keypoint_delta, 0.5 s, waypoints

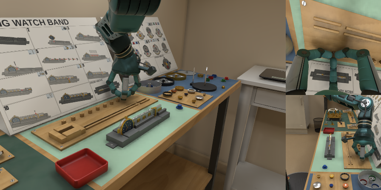R -60 285 735, -10 99 4, -80 -5 -60, 9, tips 0 -13 136, 11 7 136, -11 6 137. Base. Camera 295, 1 35 94, 100 -3 0

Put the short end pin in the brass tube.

R500504500496499498504499503t500500500i500500500m500500500 B500500500
